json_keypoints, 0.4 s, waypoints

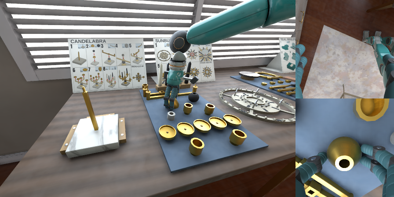R 462 -369 24, 0 1 -100, -47 88 1, 55, tips 0 -38 145, 12 35 147, -12 34 147. L 220 468 395, 0 0 -100, 0 -100 0, 126, tips 0 75 145, 12 -74 147, -12 -74 147. Base. Head -34 30. Camera 182 -50 279, 72 -48 -50, -56 -83 0
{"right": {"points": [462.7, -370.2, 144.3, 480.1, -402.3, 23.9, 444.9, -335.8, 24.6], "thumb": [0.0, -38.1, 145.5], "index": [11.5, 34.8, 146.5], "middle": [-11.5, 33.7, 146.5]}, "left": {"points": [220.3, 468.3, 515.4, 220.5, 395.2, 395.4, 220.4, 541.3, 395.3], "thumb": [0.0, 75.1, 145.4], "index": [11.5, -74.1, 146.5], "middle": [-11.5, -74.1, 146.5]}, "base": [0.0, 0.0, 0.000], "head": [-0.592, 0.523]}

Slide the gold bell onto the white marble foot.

{"right": {"points": [461.8, -371.0, 148.0, 473.7, -393.9, 27.6, 447.6, -344.6, 28.5], "thumb": [0.0, -2.4, 133.7], "index": [11.5, 7.3, 138.8], "middle": [-11.5, 7.2, 138.9]}, "left": {"points": [220.8, 467.7, 515.9, 221.1, 394.7, 395.9, 220.9, 540.8, 396.0]}, "base": [0.0, -0.1, 0.000]}
